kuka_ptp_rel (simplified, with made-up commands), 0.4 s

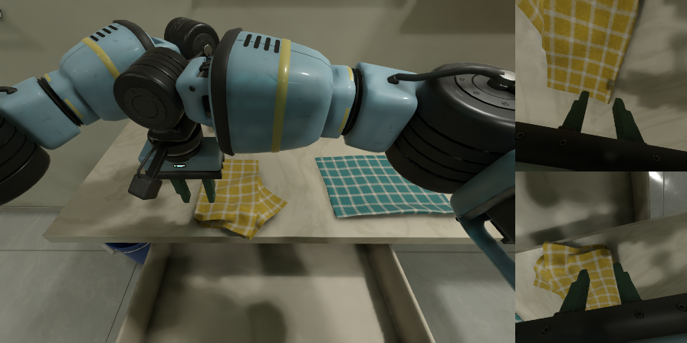R joints 132 -5 -90 78 94 -91 84, 486 109 883, 7 -1 -100, 1 100 -1, 36. L joints 125 15 -81 62 -93 99 -133, 639 107 884, 0 -1 -100, 0 100 -1, 36. Torso joints 299. Base. Head 0 45. Camera 228 0 1202, 71 0 -71, 0 -100 0

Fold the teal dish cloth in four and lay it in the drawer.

R: PTP_REL {A1 1.89, A2 4.34, A3 2.21, A4 4.09, A5 1.62, A6 -2.45, A7 0.02}
L: PTP_REL {A1 2.60, A2 -4.53, A3 0.74, A4 -4.46, A5 0.93, A6 2.02, A7 0.35}
